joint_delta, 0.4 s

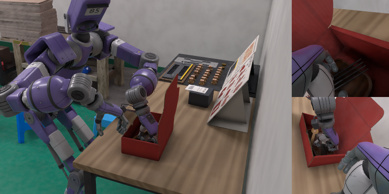R joints 70 77 -22 99 105 -80 -37, 469 -359 173, 0 0 -100, 59 80 0, 52, tips 15 14 124, 21 80 125, 4 80 125, -13 81 122. L joints 109 -2 -95 78 49 -73 74, 533 -158 10, -8 2 -100, -97 23 9, 28, tips 17 -18 107, 17 -77 108, 6 -44 74, -10 -40 66. Torso joints 377. Base. Camera 971 -1167 764, -37 82 -43, 90 43 4

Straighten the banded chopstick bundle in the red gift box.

R500500500500500500500501t500500500i500500500m500500500r500500500 L500501499501499500501492t500494500i500505500m500500500r500500500 B500500500
